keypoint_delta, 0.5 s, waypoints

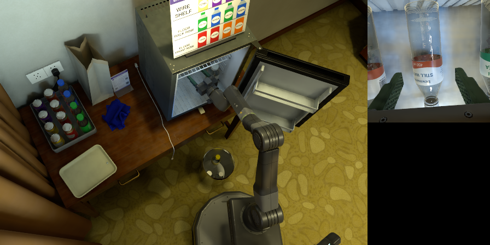R 186 1418 871, -61 10 79, -79 -1 -61, 74. Base. Camera 2343, 8 92 38, 100 -9 0

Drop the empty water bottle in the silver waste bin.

R448509573501500501501501501 B500500500
